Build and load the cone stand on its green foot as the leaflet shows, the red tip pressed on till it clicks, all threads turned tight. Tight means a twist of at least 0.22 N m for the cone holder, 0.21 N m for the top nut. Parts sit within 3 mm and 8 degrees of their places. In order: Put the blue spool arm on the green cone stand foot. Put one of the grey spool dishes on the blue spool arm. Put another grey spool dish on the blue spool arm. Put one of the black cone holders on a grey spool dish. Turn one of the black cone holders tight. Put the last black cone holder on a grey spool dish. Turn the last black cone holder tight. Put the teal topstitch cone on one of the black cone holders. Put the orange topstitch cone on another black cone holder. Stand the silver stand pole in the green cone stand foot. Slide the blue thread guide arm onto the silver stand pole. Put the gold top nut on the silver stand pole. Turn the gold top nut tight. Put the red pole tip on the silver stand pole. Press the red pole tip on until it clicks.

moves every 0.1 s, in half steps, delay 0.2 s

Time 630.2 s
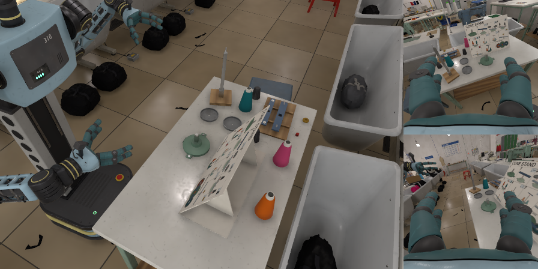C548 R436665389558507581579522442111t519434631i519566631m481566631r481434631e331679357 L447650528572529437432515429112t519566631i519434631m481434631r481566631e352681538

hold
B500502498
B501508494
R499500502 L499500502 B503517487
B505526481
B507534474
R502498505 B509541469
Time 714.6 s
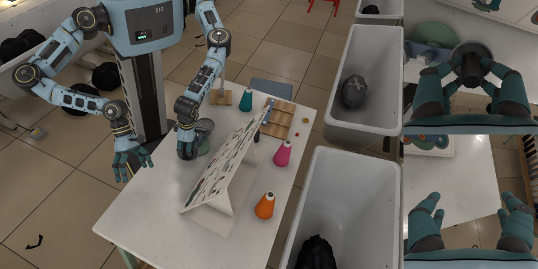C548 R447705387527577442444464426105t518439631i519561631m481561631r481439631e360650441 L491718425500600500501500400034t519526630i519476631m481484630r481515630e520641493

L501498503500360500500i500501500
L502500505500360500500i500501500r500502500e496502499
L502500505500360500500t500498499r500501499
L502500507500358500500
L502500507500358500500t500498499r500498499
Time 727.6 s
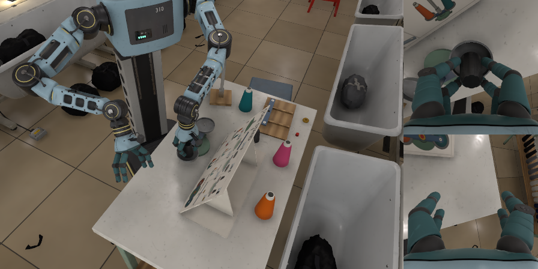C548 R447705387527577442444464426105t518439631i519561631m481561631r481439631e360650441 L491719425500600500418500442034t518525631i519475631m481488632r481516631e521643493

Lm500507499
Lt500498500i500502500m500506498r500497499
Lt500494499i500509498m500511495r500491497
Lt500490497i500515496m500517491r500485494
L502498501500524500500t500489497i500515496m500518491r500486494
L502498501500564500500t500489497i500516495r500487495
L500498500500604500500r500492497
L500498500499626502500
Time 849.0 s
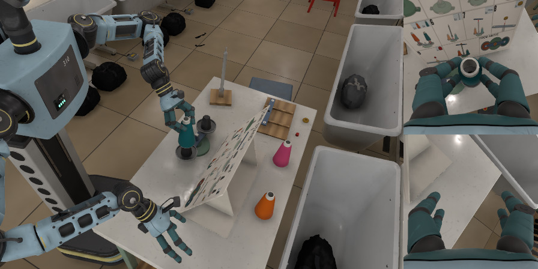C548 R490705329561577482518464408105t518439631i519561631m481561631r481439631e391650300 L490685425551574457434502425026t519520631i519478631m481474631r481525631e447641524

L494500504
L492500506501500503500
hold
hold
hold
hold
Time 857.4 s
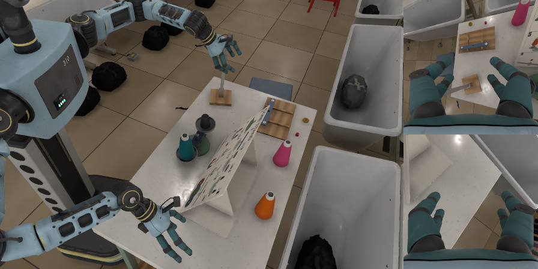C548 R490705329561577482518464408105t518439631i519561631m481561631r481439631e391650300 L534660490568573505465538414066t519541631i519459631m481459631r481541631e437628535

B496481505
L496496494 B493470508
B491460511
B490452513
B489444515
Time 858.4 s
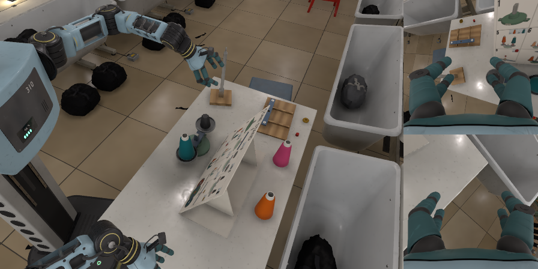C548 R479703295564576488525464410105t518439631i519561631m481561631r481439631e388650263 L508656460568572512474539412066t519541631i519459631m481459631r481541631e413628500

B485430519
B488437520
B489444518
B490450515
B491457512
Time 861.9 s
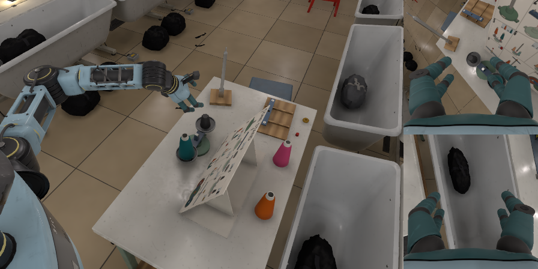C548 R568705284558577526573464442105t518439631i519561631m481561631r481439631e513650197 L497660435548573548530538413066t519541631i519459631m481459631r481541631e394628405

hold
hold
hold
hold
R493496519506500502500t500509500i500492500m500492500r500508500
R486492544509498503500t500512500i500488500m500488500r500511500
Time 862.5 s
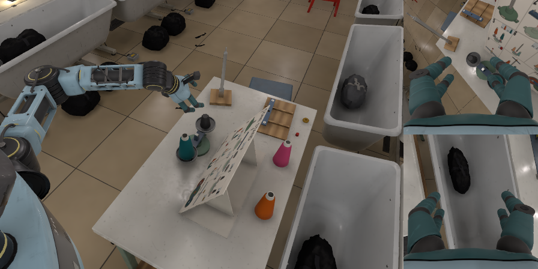C548 R568705284558577526573464442105t518439631i519561631m481561631r481439631e513650197 L497660435548573548530538413066t519541631i519459631m481459631r481541631e394628405

R480490575514498507500t500512500i500488500m500488500r500511500
R473488599516496508500t500512500i500489500m500489500r500510500
R470486615518496509500t500505500i500490500m500490500r500510500
R467482622518496509500t500505500i500496500m500495500r500503500e519536583
R464480625518496509500i500496500m500496500r500503500e517532589
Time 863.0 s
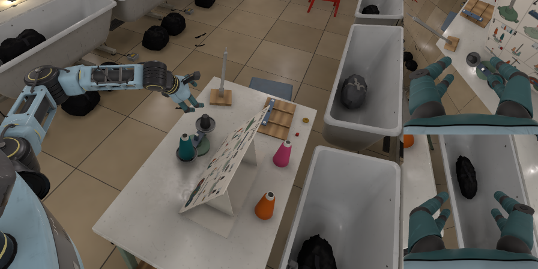C548 R565703299554577534576473441072t518456631i519545631m481545631r481454632e516656206 L497660435548573548530538413066t519541631i519459631m481459631r481541631e394628405

R464478625520496509500t500501500i500499500m500499500r500500499e514526592
R462478624520496509500t500505500i500491500m500492500r500508500e510524593
R460476624520496509500t500501500i500498500m500498500r500503500e505520593
R457472621520496509500t500505500i500494500m500493500r500506500e501518592
R456468618520496509500t500498500i500502500m500502500r500499500e498514590
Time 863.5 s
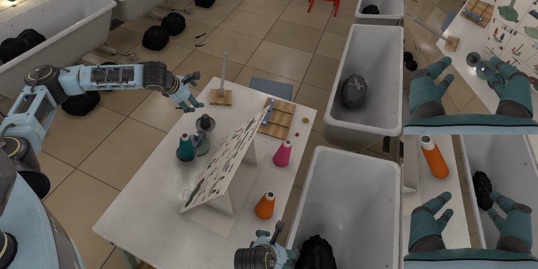C548 R557699329547575546579487440062t518461631i519539631m481539631r481460631e518661226 L497660435548573548530538413066t519541631i519459631m481459631r481541631e394628405

R466478613520498509500e493510587
R478492603519498507500
R497514580513498505500
R510526555
R513524528
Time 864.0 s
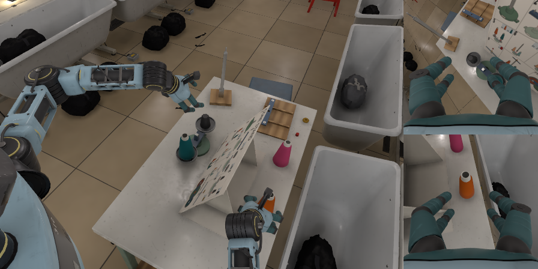C548 R552696350543572555580498440065t518459631i519540631m481541631r481459631e517664244 L497660435548573548530538413066t519541631i519459631m481459631r481541631e394628405

hold
R503504499503500499500
hold
hold
hold
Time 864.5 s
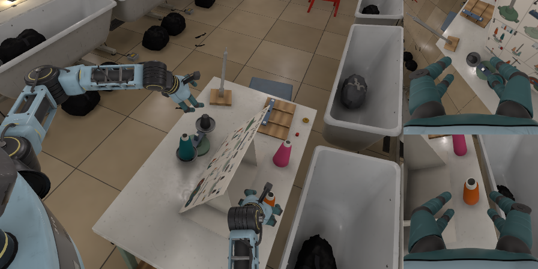C548 R553699354542571557580500441065t518459631i519540631m481541631r481459631e516664247 L497660435548573548530538413066t519541631i519459631m481459631r481541631e394628405

hold
hold
R501498496
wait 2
R507508505
R514520514
R521532524
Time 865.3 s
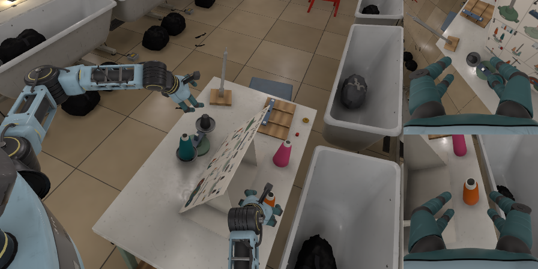C548 R554699354542571557580500441065t518459631i519540631m481541631r481459631e516664247 L497660435548573548530538413066t519541631i519459631m481459631r481541631e394628405

R523538530
R527542533
R527544533
R525544532
R522540529
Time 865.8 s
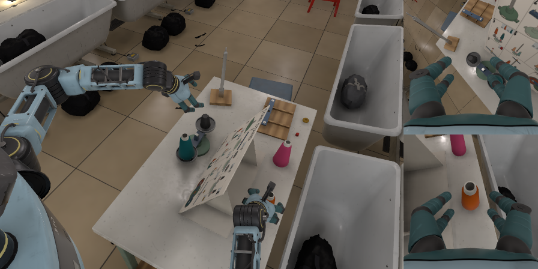C548 R559707360542571557580500441065t518459631i519540631m481541631r481459631e513664256 L497660435548573548530538413066t519541631i519459631m481459631r481541631e394628405

R515530522
R512520515
R506510506
R502504501
hold
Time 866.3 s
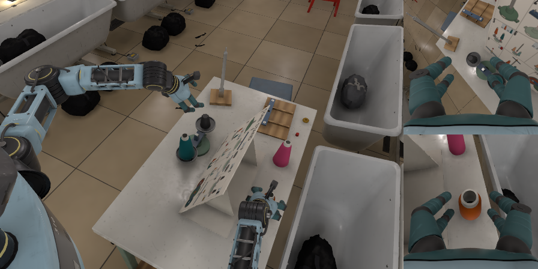C548 R563714365542571557580500441065t518459631i519540631m481541631r481459631e510663264 L497660435548573548530538413066t519541631i519459631m481459631r481541631e394628405

hold
hold
R498500499t500505500i500496500m500495500r500504500
R497500501
Rt500505500i500496500r500504500
R496498499t500505500i500495500m500495500r500505500
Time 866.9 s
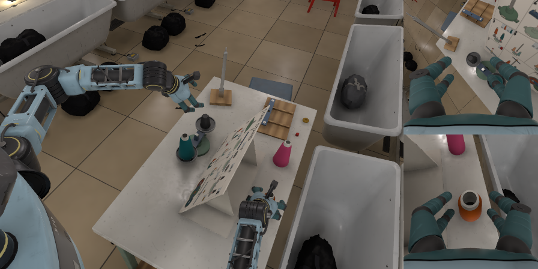C548 R563714366542571557580500441059t518462631i519538631m481538631r481461631e510663264 L497660435548573548530538413066t519541631i519459631m481459631r481541631e394628405

Rt500505500i500495500m500495500r500505500
Rt500505500i500495500m500495500r500505500
Rt500505500i500495500m500495500r500505500
Rt500505500i500495500m500495500r500505500
Rt500505500i500494500m500495500r500506500
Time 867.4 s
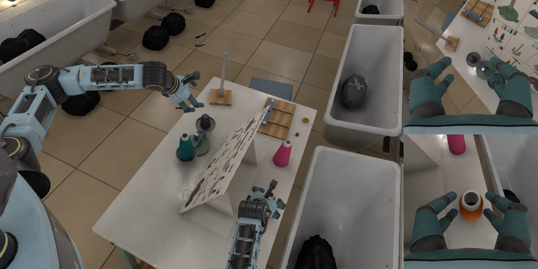C548 R563714366542571557580500441044t518470631i519531631m481531631r481468632e510663264 L497660435548573548530538413066t519541631i519459631m481459631r481541631e394628405

Rt500505500i500494500m500494500r500506500
Rt500505500i500494500m500494500r500506500
Rt500506500i500494500m500499500r500501500
Rt500505499i500494499m500500499r500501499
Rt500502499m500494498r500506498
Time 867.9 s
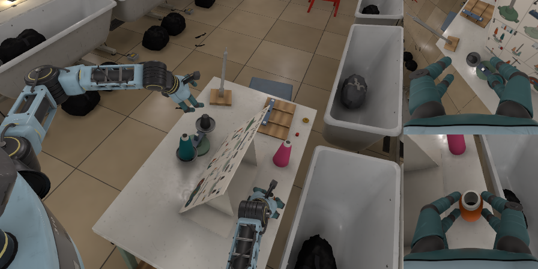C548 R563714366542571557580500441029t518478631i519524632m481528631r481473631e510663264 L497660435548573548530538413066t519541631i519459631m481459631r481541631e394628405

Rt500506498i500489497m500486497r500514497
Rt500509497i500485495m500482495r500517495
Rr500516496
Rm500484496
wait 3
R499496497
R499484497
R499470497
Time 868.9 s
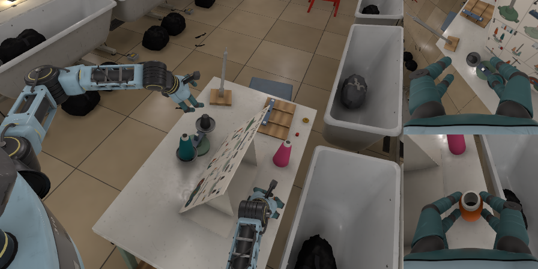C548 R563714366542571557580500441027t518479631i519522631m481526631r481474631e510663264 L497660435548573548530538413066t519541631i519459631m481459631r481541631e394628405

R499448497e518482492
R499438497
R499448496t500509497i500486495m500483495r500517495
Rt500510497i500484495m500481495r500519495
Rt500512497i500482494m500479494r500521494
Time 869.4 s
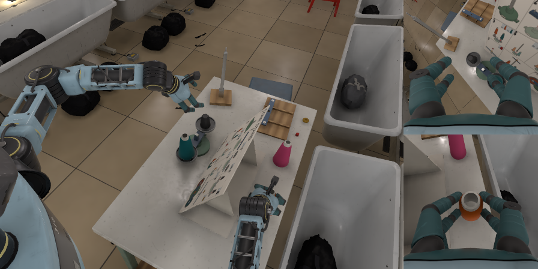C548 R562706366542571557580500441026t518479631i519522631m481526631r481474631e513661262 L497660435548573548530538413066t519541631i519459631m481459631r481541631e394628405

Rt500512496i500481493m500478493r500522493
hold
hold
B499501499
B497504494
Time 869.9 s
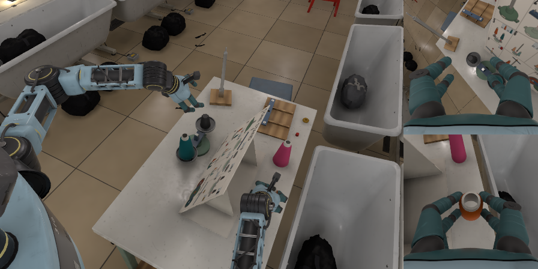C548 R563704366542571557580500441026t519479630i519521631m481526631r481474631e513660262 L497660435548573548530538413066t519541631i519459631m481459631r481541631e394628405

B493508488
B489513481
B485518474
B482524468
B478528462
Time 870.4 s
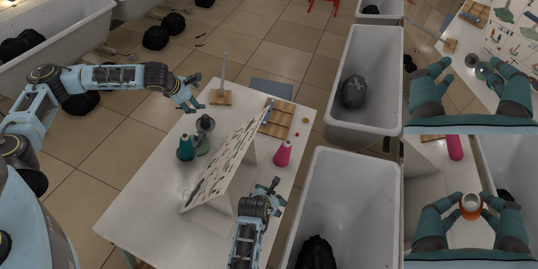C548 R560704359546571554577500436026t519479630i519521631m481526631r481474631e506660259 L499660432551573545525538411066t519541631i519459631m481459631r481541631e394628408

B475532456
B472536449
R499496497 B470540444
B467544439
B465548435
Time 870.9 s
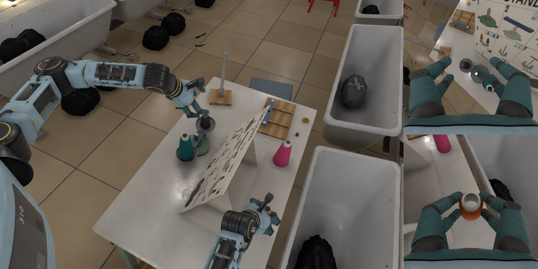C548 R552704342554571545564500423026t519479630i519521631m481526631r481474631e483660254 L504660425558573536509538408066t519541631i519459631m481459631r481541631e397628418

B462551430
B461554426
B459556423
B458558420
B456560418
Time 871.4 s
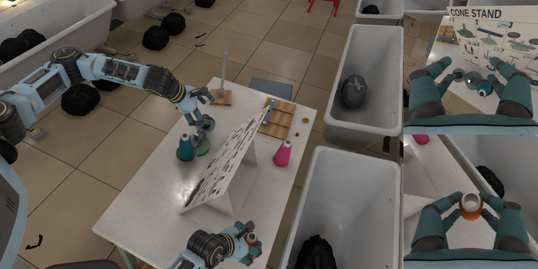C548 R536704322563571532545500411026t519479630i519521631m481526631r481474631e446660252 L509660414564573522487538408066t519541631i519459631m481459631r481541631e404628433

B455562416
B454563414
B455564413
B455564413
B454564414
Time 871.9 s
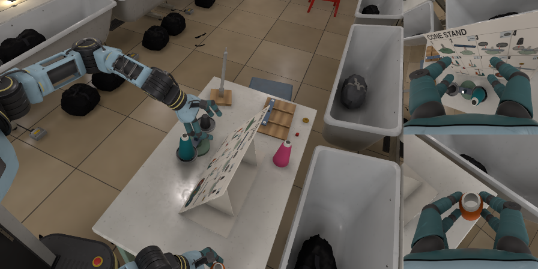C548 R507704301570571509513500401026t519479630i519521631m481526631r481474631e402660263 L510660396568573499458538418066t519541631i519459631m481459631r481541631e416628448

B454563414
B455562415
B457561417
B458559420
B459557423
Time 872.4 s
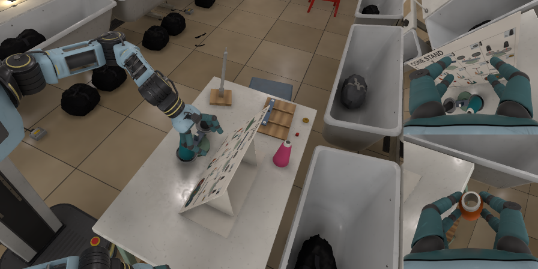C548 R478704292570571490486500401026t519479630i519521631m481526631r481474631e364660286 L508660383565573481437538432066t519541631i519459631m481459631r481541631e433628458

B460554427
B460554433
B463550434
B466547433
B471541440
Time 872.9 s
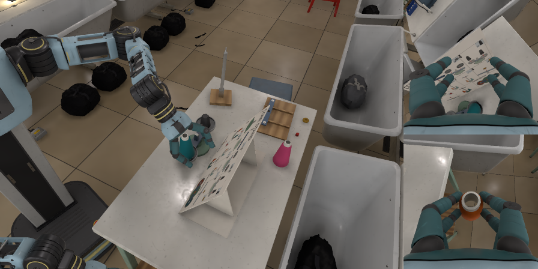C548 R453706291564572473461499408026t519479630i519521631m481526631r481474631e339660315 L505662372557574465422537450066t519541631i519459631m481459631r481541631e448628464

B474535448
B476530455
B479527462
R500496506500500500500 B482523468
B485519474
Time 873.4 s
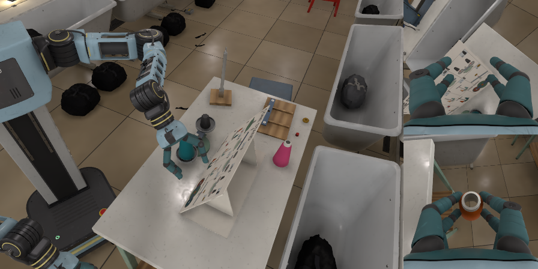C548 R430705293558571460444500417026t519479630i519521631m481526631r481474631e325660337 L496660362550573454414538466066t519541631i519459631m481459631r481541631e461628463

B488514480
B492509487
B496504493
B497503497
B495505497
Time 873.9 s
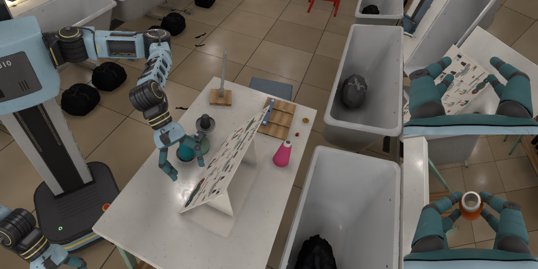C548 R424704295556571457440500420026t519479630i519521631m481526631r481474631e321660346 L494660360548573452412538471066t519541631i519459631m481459631r481541631e465628463

B492510495
B488516492
B483521489
B479526486
R499496504 B475531483
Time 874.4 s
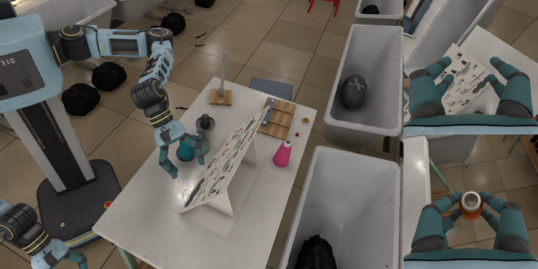C548 R423705300555571456438500422026t519479630i519521631m481526631r481474631e321660353 L495660364547573451412538473066t519541631i519459631m481459631r481541631e468628468

B472536481
B469539479
B466543477
B463547475
B460551473
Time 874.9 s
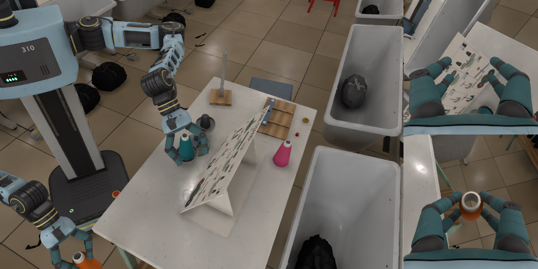C548 R422704317552571452433500426026t519479630i519521631m481526631r481474631e324660376 L498660375543573448410538479066t519541631i519459631m481459631r481541631e478628481

B458553471
B456556470
B455558469
B454560468
B453560468
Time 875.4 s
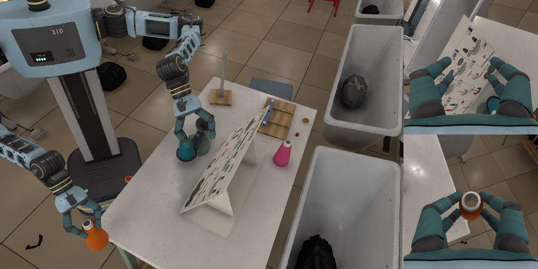C548 R423704343546571447425500434026t519479630i519521631m481526631r481474631e331660410 L505660393537573443408538490066t519541631i519459631m481459631r481541631e496628498

B453561468
B452561467
B453562467
B453561468
B454559469
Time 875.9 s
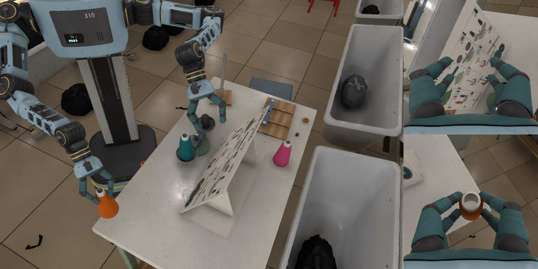C548 R426704368541571442418500443026t519479630i519521631m481526631r481474631e344660447 L513660408531573439408538499066t519541631i519459631m481459631r481541631e517628515

B455557469
B457556470
B459553471
B461550473
B463546475
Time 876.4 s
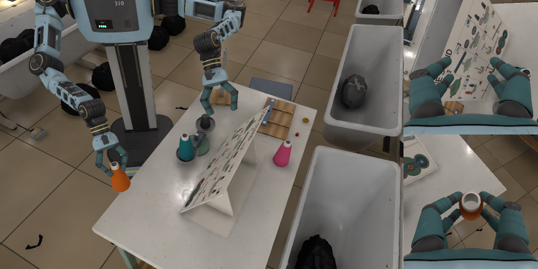C548 R433704394533571438412500453026t519479630i519521631m481526631r481474631e359660480 L524660424523573436408538510066t519541631i519459631m481459631r481541631e538628529

B466543477
B469539479
B473535482
B476530484
B480525486
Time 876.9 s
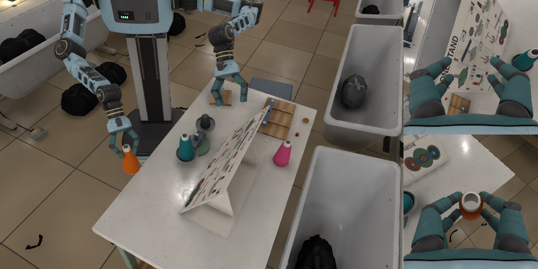C548 R439704411529571435409500460026t519479630i519521631m481526631r481474631e372660503 L532660434518573434409538517066t519541631i519459631m481459631r481541631e555628537

B484520489
B488515492
B492510495
Ri501481493m501478493r501522493 B496505497
Ri501481493m501478493r501522493
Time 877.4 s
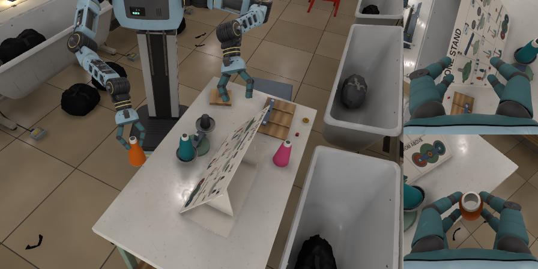C548 R442704418526571434407500462026t519479630i519521631m481526631r481474631e379660514 L536660438516573434410538520066t519541631i519459631m481459631r481541631e563628541

Ri501481493m501478493r501522493
Ri501481493m501478493r501522493
Ri501481493m501478493r501522493
Ri501481493m501478493r501522493
Ri501481493m501478493r501522493
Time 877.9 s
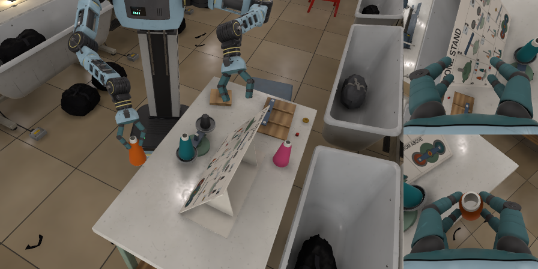C548 R442704418526571434407500463026t519479630i519521631m481526631r481474631e379660514 L536660438516573434410538520066t519541631i519459631m481459631r481541631e564628541

Ri501481493m501478493r501522493
Ri501481493m501478493r501522493
Ri501481493m501478493r501522493
Ri501481493m501478493r501522493
Ri501481493m501478493r501522493
Ri501481493m501478493r501522493
R504494508500498500500i501481493m501478493r501522493
R515482516502490501500i501481493m502478493r501522493
R535468527503484503500i502481493m502478493r502522493
R555452541505480504500i502481493m502478493r502522493
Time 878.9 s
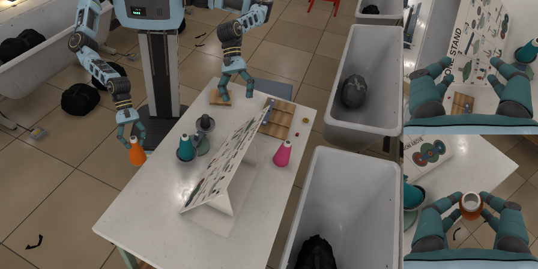C548 R442704418527571435407500462026t519479630i519521631m481526631r481474631e379660514 L536660438516573434410538520066t519541631i519459631m481459631r481541631e564628541

R574444554505478504500i502481493m502478493r502522493
R584440562505474504500i502481493m502478493r502522493
R592440564503472503500i502481493m502478493r502522493
R597444568504472501500i502481493m502478493r502522493e534478489
R599448569504472501500i502481493m502478493r502522493
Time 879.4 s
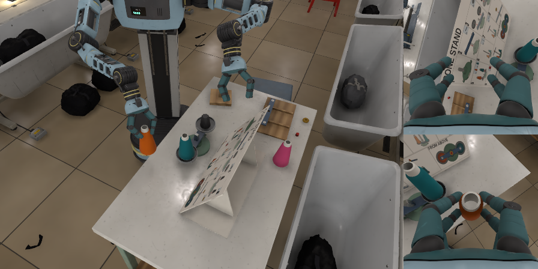C548 R458693429535574442416499447025t519479630i519521631m481526631r481474631e382658512 L536660438516573434410538520066t519541631i519459631m481459631r481541631e564628541

R598452571504470501500i502481493m502478493r502522493
R600454572504470501500i502481493m502478493r502522493
R598456571502470501500i502481493m502478493r502522493
R600458572501470498500i502481493m502478493r502522493
R600460572501470498500i502481493m502478493r502522493
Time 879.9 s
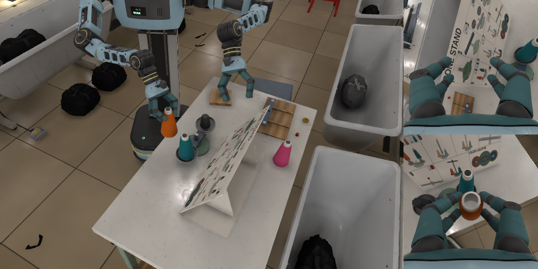C548 R477684441544576452427499432025t519479630i519521631m481526631r481474631e391654511 L536660438516573434410538520066t519541631i519459631m481459631r481541631e564628541

R600460572501470498500i502481493m502478493r502522493e560476504
R599464573499470497500i502481493m502478493r502522493e562474505
R594480570499470496500i502481493m502478493r502522493e558480510
R580508560498472495500i502481493m502478493r502522493
R560536545498476495500i502481493m502478493r502522493
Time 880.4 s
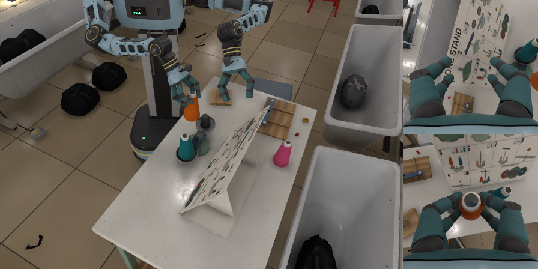C548 R499677456554575462443500418025t519479630i519521631m481526631r481474631e403649512 L536660438516573434410538520066t519541631i519459631m481459631r481541631e563628541

R532552528499484497500i502481493m502478493r502522493
R512550513i502481493m502478493r502522493
R498534506t499511497i502481493m502478493r502522493
Ri502481493m502478493r502522493
Ri502481493m502478493r502522493
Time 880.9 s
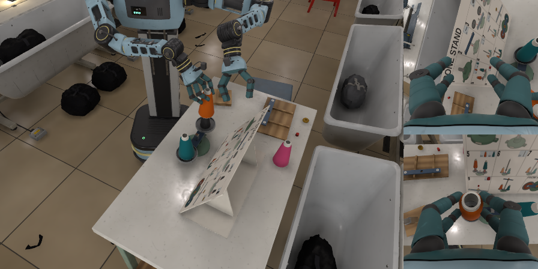C548 R510684463560574469455500411025t519479630i519521631m481526631r481474631e408652515 L536660438516573434410538520066t519541631i519459631m481459631r481541631e563628541

Ri502482493m502478493r502522492
R497498501i502482493m502478493r502522492
Ri502482493m502478493r502522492
Ri502482494m502478493r502522493
Ri502482494m502478493r502522493
R497500503i502482494m502478493r502522493
R496506505i502482493m502478493r502522492
R496510505i502482493m502478493r502522492
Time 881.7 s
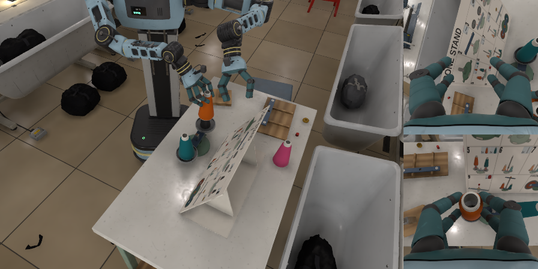C548 R509686463560574469455500411026t518479631i519521631m481526631r481474631e408653515 L536660438516573434410538520066t519541631i519459631m481459631r481541631e563628541

R496512505i502482493m502478493r502522492
R497518503501500498500i502482494m502478493r502522493
R497528503i502482494m502478493r502522493
R497538503i502482493m502478493r502522492
R497546503i502482493m502478493r502522492
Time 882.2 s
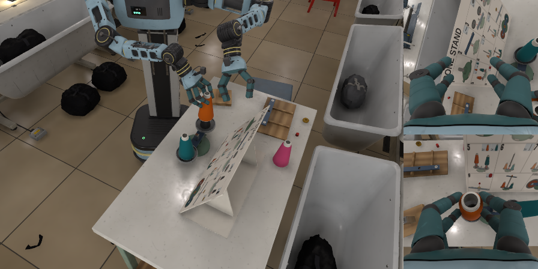C548 R509689463560574470455500411026t518479631i519521631m481526631r481474631e408654516 L536660438516573434410538520066t519541631i519459631m481459631r481541631e563628541

R497544503i502482494m502478493r502522493
R497542503i502482494m502478493r502522493
R497532503i502482493m502478493r502522492
R497524503i502482493m502478493r502522492
R499514504i502482494m502478493r502522493
